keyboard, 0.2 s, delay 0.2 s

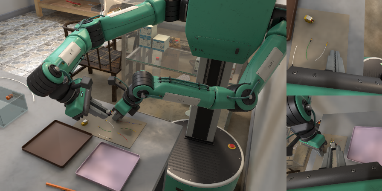R -102 502 640, 66 70 26, 3 33 -94, 10. L -75 624 775, -45 86 24, 47 -1 88, 1. Camera 643, 3 56 83, 100 -5 0

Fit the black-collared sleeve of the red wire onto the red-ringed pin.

R> x10 L> r6 k1 x1
